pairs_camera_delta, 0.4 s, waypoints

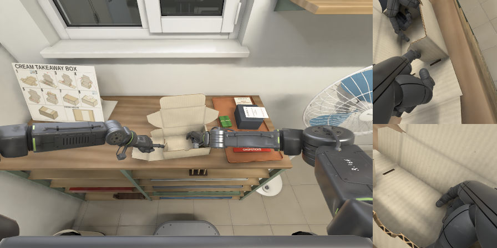R 18 103 711, -35 67 65, -31 -74 60, 48, tips 14 -2 104, 13 81 104, 5 36 62, -8 34 55, -18 33 50. L -183 134 660, -13 66 74, -91 22 -36, 0, tips 22 -71 73, 21 -123 78, 5 -37 63, -8 -34 55, -18 -33 50. Base. Head 0 52. Camera 1404, 0 -62 -78

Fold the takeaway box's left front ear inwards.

R: position x=+0 y=+6 z=+7 rotation rx=+0.3 ry=+0.4 rz=+0.3 grip=-15 thumb thumb_x=-2 thumb_y=+10 thumb_z=+1 index index_x=-2 index_y=-2 index_z=+1 middle middle_x=+0 middle_y=+0 middle_z=+0 ring ring_x=+0 ring_y=-1 ring_z=-1 little little_x=+0 little_y=+0 little_z=+0 | L: position x=+36 y=+6 z=+7 rotation rx=+2.4 ry=+12.8 rz=+5.9 thumb thumb_x=+0 thumb_y=+0 thumb_z=+0 index index_x=+4 index_y=+7 index_z=+9 middle middle_x=+0 middle_y=+0 middle_z=+0 ring ring_x=+0 ring_y=-1 ring_z=+0 little little_x=+0 little_y=+0 little_z=+0 | base forward=+0 left=+0 turn_left=+0.0
